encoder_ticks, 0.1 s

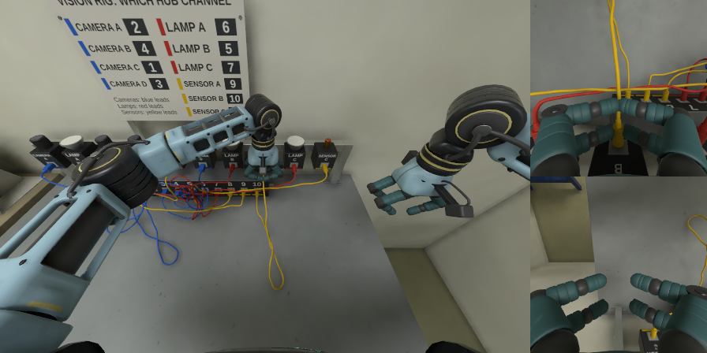R joints 86 79 -67 129 -78 105 142, 352 -289 235, 0 1 -100, 0 100 1, 25, tips 19 -21 109, 19 21 109, -19 21 109, -19 -20 109. L joints 85 10 -80 73 -97 98 151, 512 4 159, 0 0 -100, 1 100 0, 0, tips 19 5 107, 19 -6 107, -19 -12 107, -19 11 108. Torso joints 734. Base. Head 0 47. Camera 132 -2 574, 68 0 -73, 0 -100 0
3031,2947,1289,3516,1165,3247,3660,25,19,-21,109,19,21,109,-19,21,109,-19,-20,109,3015,2166,1143,2881,940,3160,3772,0,19,5,107,19,-6,107,-19,-12,107,-19,11,108,734,0,0,2048,2048,2579

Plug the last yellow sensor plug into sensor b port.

3030,2943,1287,3510,1163,3248,3658,25,19,-21,109,19,21,109,-19,21,109,-19,-21,109,3019,2147,1141,2825,938,3155,3737,0,19,-5,98,19,9,93,-19,5,93,-19,-6,92,734,0,0,2048,2048,2579
